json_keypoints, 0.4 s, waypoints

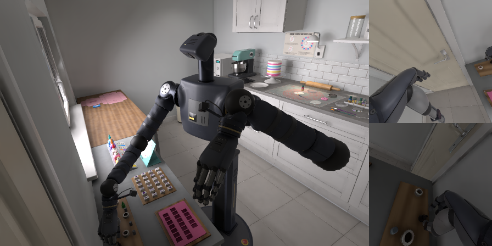R 619 -59 55, 0 0 -100, 69 73 0, 15, tips 16 25 124, 15 68 126, 6 43 74, -10 40 66, -22 39 60. L 466 324 474, 0 0 -100, -100 0 0, 96, tips 15 12 123, 21 -106 124, 4 -106 125, -13 -107 122, -28 -104 102. Base. Camera 809 578 860, -64 -63 -44, -67 74 -7
{"right": {"points": [618.9, -59.9, 174.9, 606.7, -72.3, 54.9, 631.1, -46.6, 55.0], "thumb": [15.6, 25.3, 124.0], "index": [15.3, 68.3, 125.5], "middle": [6.3, 43.1, 73.9], "ring": [-9.9, 40.3, 66.1], "little": [-21.6, 38.7, 59.6]}, "left": {"points": [465.8, 324.4, 593.7, 407.7, 324.4, 473.7, 523.7, 324.4, 473.7], "thumb": [15.1, 12.0, 123.1], "index": [21.1, -105.7, 124.2], "middle": [4.0, -106.2, 125.3], "ring": [-12.5, -106.9, 121.5], "little": [-28.1, -104.4, 102.2]}, "base": [0.0, 0.0, 0.000]}

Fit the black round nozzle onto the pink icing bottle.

{"right": {"points": [618.6, -59.7, 145.3, 609.9, -68.4, 25.2, 627.4, -49.9, 25.3], "thumb": [14.5, 32.6, 124.8], "index": [15.3, 59.6, 125.6], "middle": [6.1, 43.5, 73.5], "ring": [-9.8, 40.2, 65.8], "little": [-21.3, 38.8, 59.6]}, "left": {"points": [465.7, 324.4, 593.7, 407.7, 324.3, 473.8, 523.7, 324.4, 473.7]}}
